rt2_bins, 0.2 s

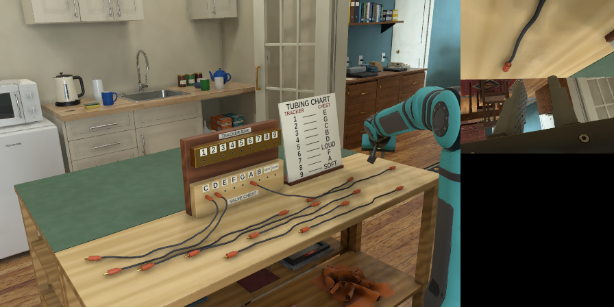R -123 -705 89, -34 -65 -68, 89 -46 1, 26. Base. Camera 610 638 568, -13 -95 -30, -99 14 -4

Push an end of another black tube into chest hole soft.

0 110 117 126 128 129 87 194 128 128 128
